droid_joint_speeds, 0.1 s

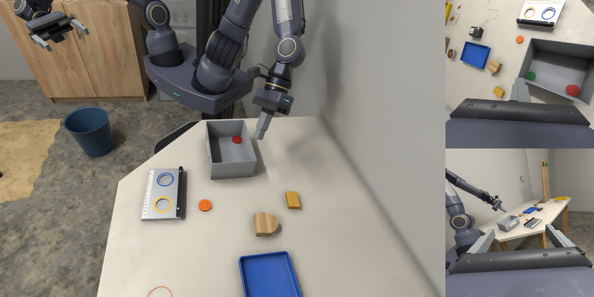R joints 12 30 -1 100 62 87 56, 451 -100 1014, -4 100 -7, 99 3 -14, 110. L joints 23 -12 -43 125 29 27 54, 258 509 905, 56 16 -81, -38 -83 -42, 0. Torso joints 426. Camera 692 718 1341, -54 -41 -73, -66 74 7

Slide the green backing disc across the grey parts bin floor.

[0.00, 0.00, 0.00, 0.00, 0.00, 0.00, 0.00, 0.00, -0.07, 0.04, -0.08, 0.02, 0.09, -0.04, -0.09, 1.00, 0.000]
